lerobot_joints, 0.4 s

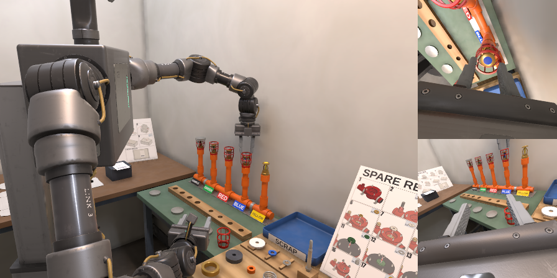R joints 9 36 -67 103 -2 18 -159, 333 -3 185, 31 95 0, 95 -31 0, 66. L joints 97 40 -120 70 -68 14 -158, 597 429 277, 0 0 -100, 99 -16 0, 38. Torso joints 903. Base. Camera 268 -837 668, 12 96 -25, 99 -12 1
{"right_j1.pos": 9.2, "right_j2.pos": 35.6, "right_j3.pos": -67.5, "right_j4.pos": 103.3, "right_j5.pos": -1.6, "right_j6.pos": 17.9, "right_j7.pos": -158.8, "right_grip.pos": 60, "left_j1.pos": 97.2, "left_j2.pos": 39.6, "left_j3.pos": -120.1, "left_j4.pos": 69.7, "left_j5.pos": -67.8, "left_j6.pos": 14.0, "left_j7.pos": -157.8, "left_grip.pos": 35, "t1.pos": 902.7, "forward.pos": 0.0, "left.pos": 0.0, "turn_left.pos": 0.0}

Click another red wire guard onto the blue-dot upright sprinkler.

{"right_j1.pos": 9.4, "right_j2.pos": 35.4, "right_j3.pos": -67.4, "right_j4.pos": 103.0, "right_j5.pos": -1.7, "right_j6.pos": 17.8, "right_j7.pos": -158.6, "right_grip.pos": 60, "left_j1.pos": 95.3, "left_j2.pos": 38.8, "left_j3.pos": -120.5, "left_j4.pos": 67.4, "left_j5.pos": -66.4, "left_j6.pos": 14.2, "left_j7.pos": -158.6, "left_grip.pos": 35, "t1.pos": 902.5, "forward.pos": -0.1, "left.pos": 0.0, "turn_left.pos": 0.0}
